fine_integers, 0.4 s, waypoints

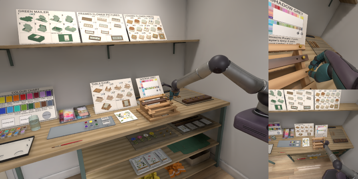R 656 220 131, 32 -1 -95, 68 -70 24, 4, tips 15 36 125, 24 53 125, 6 57 126, -10 43 56, -22 41 51. Base. Camera -350 997 580, 88 -38 -27, -40 -91 -4
65648,21981,13149,27393,11522,4491,421,1498,3581,12480,2392,5300,12499,604,5703,12589,-1040,4274,5639,-2176,4139,5135,0,0,0

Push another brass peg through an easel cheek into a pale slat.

66085,22029,12063,27392,11520,4499,0,1394,4754,12095,2324,5064,12403,568,4785,12171,-1061,4305,5619,-2102,4052,5203,19,-2,0
